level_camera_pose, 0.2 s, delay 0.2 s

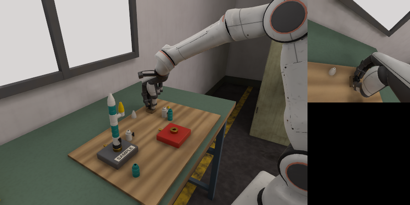R -24 420 845, 1 100 0, -42 0 91, 21, tips 21 46 176, 33 89 178, 9 89 177, -14 58 83, -30 58 75. Camera 1290, -1 43 90, 100 2 0
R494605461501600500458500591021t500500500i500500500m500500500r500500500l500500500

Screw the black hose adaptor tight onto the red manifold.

R495597460501600500458500591006t501510497i499494498m500496498r499502497l500501498
